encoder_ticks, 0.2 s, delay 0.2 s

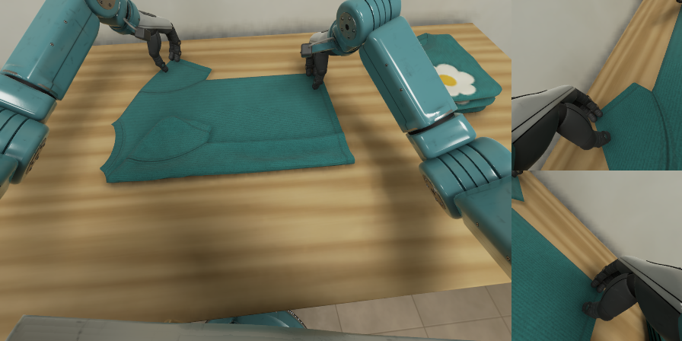R joints 71 12 -38 78 25 -82 25, 697 -115 816, 2 0 -100, 99 15 2, 32, tips 15 23 124, 21 70 126, 4 70 126. L joints 78 26 -38 60 50 -68 -5, 740 251 818, 3 -1 -100, -94 35 -3, 30, tips 15 -24 124, 21 -70 125, 4 -69 125. Torso joints 161. Base. Camera 203 3 1196, 51 2 -86, 5 -100 0
2854,2188,1617,2934,2330,1115,2338,32,15,23,124,21,70,126,4,70,126,2938,2342,1616,2728,2621,1272,1995,30,15,-24,124,21,-70,125,4,-69,125,161,0,0,2048

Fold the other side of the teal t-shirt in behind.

2850,2188,1615,2928,2327,1123,2337,32,15,23,124,21,70,125,4,69,125,2933,2338,1615,2717,2619,1285,1988,30,15,-24,124,21,-70,125,4,-70,125,161,0,0,2048
